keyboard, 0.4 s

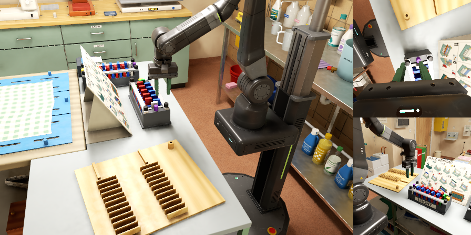R -42 604 1060, 0 100 0, -98 0 -21, 36. Base. Camera 1630, 2 57 82, 100 -3 0

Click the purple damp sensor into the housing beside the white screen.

> d30 r31 s16 q3
